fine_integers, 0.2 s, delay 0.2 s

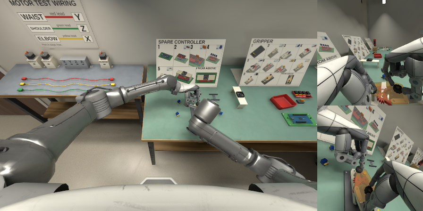R 494 -244 917, 4 -3 -100, 78 -62 5, 11, tips 17 32 122, 18 69 123, 7 48 68, -11 46 60. L 568 -224 930, -39 -52 -76, -48 82 -31, 0, tips 23 -48 87, 18 -54 135, 7 -47 80, -11 -43 71. Base. Head 0 55. Camera 124 1 1530, 57 0 -82, 0 -100 0
49449,-24366,91665,27924,13458,338,1072,1660,3179,12207,1803,6908,12323,714,4833,6769,-1111,4631,5978,56822,-22375,93033,5359,-24882,6095,0,2250,-4782,8691,1813,-5420,13522,664,-4717,8016,-1110,-4329,7137,0,0,0,8,9592

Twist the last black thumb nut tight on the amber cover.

49709,-24415,91530,21995,21964,486,1459,1643,2830,12212,1809,7183,12317,714,4835,6760,-1109,4635,5971,56941,-22388,92321,5425,-24923,5978,0,2252,-4728,8731,1565,-6459,13719,663,-4716,8009,-1112,-4328,7130,-3,-4,-4,30,9593
